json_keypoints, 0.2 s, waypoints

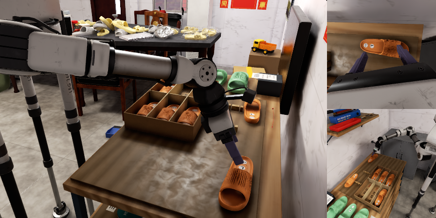R 845 76 125, 44 18 -88, 42 -91 2, 83. Base. Camera 960 -475 513, -46 76 -46, 86 51 0
{"arm": {"points": [792.2, 53.9, 230.5, 823.4, 122.6, 124.1, 866.1, 29.4, 125.8]}, "base": [0.0, 0.0, 0.000]}

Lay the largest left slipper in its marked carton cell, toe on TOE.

{"arm": {"points": [808.5, 44.8, 220.2, 857.7, 104.7, 115.2, 877.5, 4.0, 117.1]}}
